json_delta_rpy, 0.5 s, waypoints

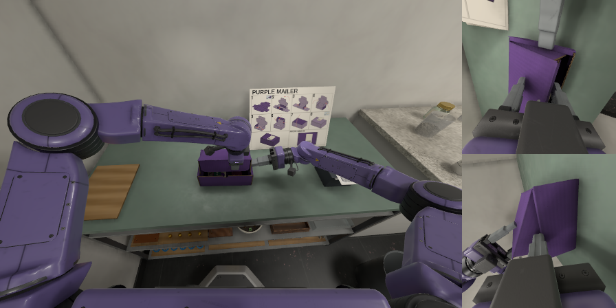R 531 -98 941, -3 96 -28, 1 -28 -96, 0. L 516 -14 978, 32 1 -95, -95 -3 -32, 55. Base. Head 0 49. Camera 125 0 1456, 66 0 -75, 0 -100 0

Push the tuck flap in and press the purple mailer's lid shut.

{"right": {"position": {"x": 0.6, "y": 0.4, "z": -6.0}, "rotation": {"roll": -0.7, "pitch": 0.3, "yaw": 0.1}}, "left": {"position": {"x": -31.5, "y": -0.6, "z": -30.8}, "rotation": {"roll": 0.1, "pitch": 9.3, "yaw": 0.0}, "grip": 1.00}, "base": {"forward": -0.1, "left": 0.0, "turn_left": 0.0}}
